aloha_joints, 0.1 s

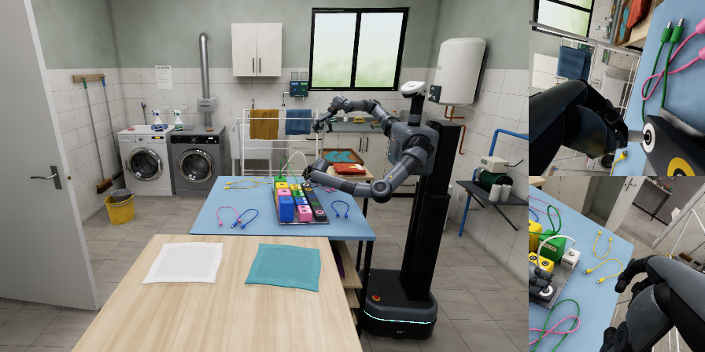R joints 89 98 -65 132 91 -68 61, 520 -204 329, -4 15 -99, 100 2 -4, 31, tips 17 14 110, 27 79 111, 6 44 75, -13 40 67. L joints 38 34 -36 81 -84 47 82, 609 -23 91, 55 -36 -75, 25 93 -26, 0, tips 16 -41 124, 24 -56 125, 6 -48 125, -13 -47 121. Torso joints 703. Base. Camera 680 1746 736, 10 -94 -34, -99 -11 0
[0.658, 0.595, -0.632, 1.412, -1.464, 0.827, 1.437, 0.00, 0.016, -0.041, 0.124, 0.024, -0.056, 0.125, 0.006, -0.048, 0.125, -0.013, -0.047, 0.121, 1.561, 1.709, -1.142, 2.296, 1.594, -1.184, 1.072, 0.32, 0.017, 0.014, 0.110, 0.027, 0.079, 0.111, 0.006, 0.044, 0.075, -0.013, 0.040, 0.067, 0.703, 0.000, 0.000, 0.000]

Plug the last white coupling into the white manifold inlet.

[0.659, 0.590, -0.637, 1.399, -1.468, 0.826, 1.429, 0.00, 0.020, -0.066, 0.113, 0.023, -0.042, 0.119, 0.006, -0.041, 0.121, -0.013, -0.048, 0.121, 1.560, 1.707, -1.143, 2.292, 1.594, -1.184, 1.071, 0.32, 0.017, 0.015, 0.109, 0.027, 0.079, 0.111, 0.006, 0.044, 0.075, -0.013, 0.040, 0.066, 0.703, 0.000, 0.000, 0.000]
